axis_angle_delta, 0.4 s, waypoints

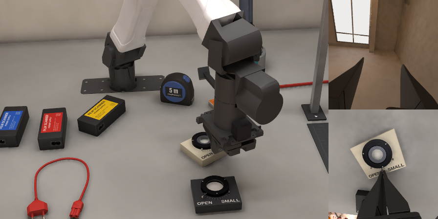R 362 -114 31, -3 -2 -100, -39 92 -1, 3. L 322 323 525, 99 10 -3, -10 99 7, 75. Camera 1188 -216 670, -83 1 -55, 3 100 -4

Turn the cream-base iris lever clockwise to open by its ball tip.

right position: 0.3 -1.0 0.0; rotation: -0.04 0.01 -1.00 16.5; gripper: 0.0
left position: 0.0 0.0 0.0
